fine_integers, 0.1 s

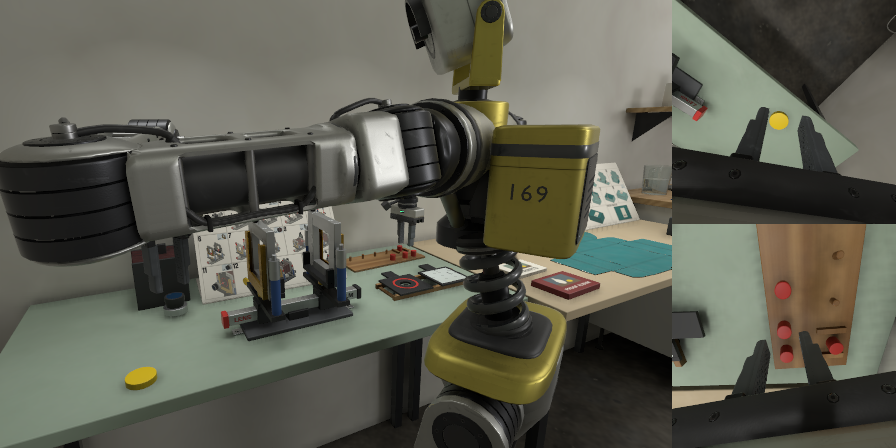R 410 -547 68, 0 0 -100, 96 -27 0, 34. L 380 319 222, 0 0 -100, 0 100 0, 34. Base. Camera -161 613 450, 58 -78 -24, -80 -60 -1
41037,-54739,6789,25054,18946,73,3382,37958,31941,22249,56,31406,-32,3379,0,0,0

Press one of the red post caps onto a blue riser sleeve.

41052,-54651,6839,25037,19012,10,3382,37963,31946,22237,57,31409,-36,3379,-22,14,-1
